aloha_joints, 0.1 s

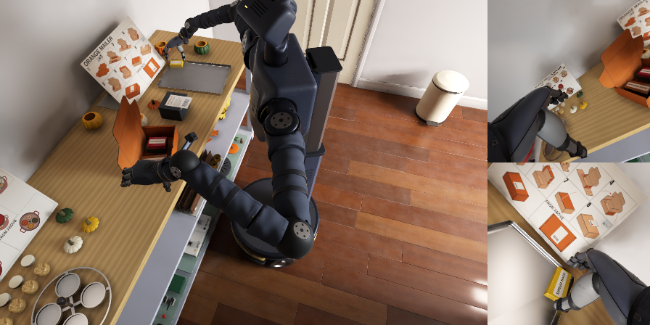R joints 17 84 -44 58 131 -28 -43, 448 -723 901, 8 -2 -100, 98 -19 9, 78, tips 15 2 125, 21 94 126, 4 96 125, -13 97 121, -28 97 106. L joints 81 85 -61 126 83 -57 22, 482 290 1188, 24 -11 -97, -88 39 -26, 96, tips 15 12 123, 21 -106 124, 4 -107 125, -12 -107 122, -28 -104 102. Torso joints 757. Base. Camera 250 818 1951, -6 -59 -81, -99 14 -3
[1.411, 1.482, -1.073, 2.205, 1.452, -0.992, 0.386, 1.00, 0.015, 0.012, 0.123, 0.021, -0.106, 0.124, 0.004, -0.107, 0.125, -0.012, -0.107, 0.122, -0.028, -0.104, 0.102, 0.296, 1.473, -0.769, 1.013, 2.283, -0.483, -0.756, 0.81, 0.015, 0.002, 0.125, 0.021, 0.094, 0.126, 0.004, 0.096, 0.125, -0.013, 0.097, 0.121, -0.028, 0.097, 0.106, 0.757, 0.000, 0.000, 0.000]

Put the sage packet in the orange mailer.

[1.412, 1.482, -1.073, 2.206, 1.452, -0.992, 0.387, 1.00, 0.015, 0.012, 0.123, 0.021, -0.106, 0.124, 0.004, -0.107, 0.125, -0.012, -0.107, 0.122, -0.028, -0.104, 0.102, 0.290, 1.438, -0.762, 0.982, 2.285, -0.477, -0.785, 0.88, 0.015, -0.003, 0.124, 0.021, 0.097, 0.125, 0.004, 0.097, 0.125, -0.013, 0.097, 0.121, -0.028, 0.097, 0.106, 0.757, 0.000, 0.000, 0.000]
